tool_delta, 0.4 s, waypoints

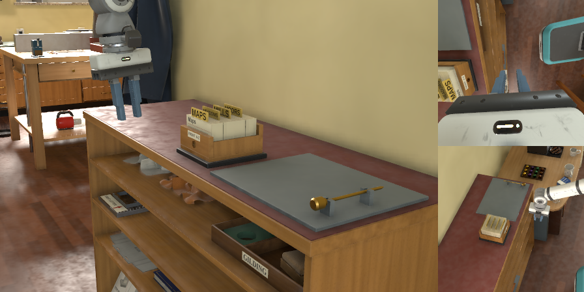R -179 208 1001, 11 99 -2, -82 8 -57, 23. Base. Camera 354, 0 27 96, 100 0 0

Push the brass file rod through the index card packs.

R608459538529535459507 B500500500
